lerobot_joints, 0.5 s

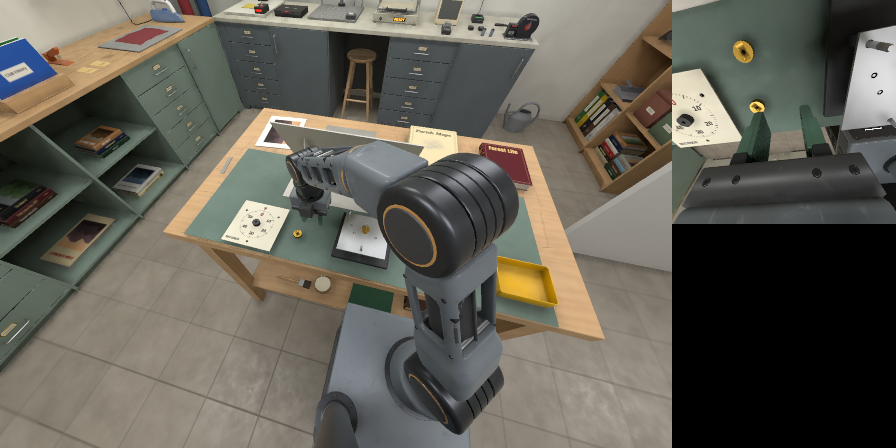R joints -48 23 100 0 56 48, 364 342 108, 0 0 -100, 0 -100 0, 38. Torso joints 474. Camera 9 184 630, 55 14 -83, 25 -97 0
{"j1.pos": -48.3, "j2.pos": 23.2, "j3.pos": 100.3, "j4.pos": 0.0, "j5.pos": 56.4, "j6.pos": 48.2, "grip.pos": 41, "t1.pos": 473.9}

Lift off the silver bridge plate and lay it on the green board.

{"j1.pos": -34.8, "j2.pos": 10.3, "j3.pos": 115.4, "j4.pos": -0.4, "j5.pos": 54.6, "j6.pos": 34.8, "grip.pos": 41, "t1.pos": 473.9}
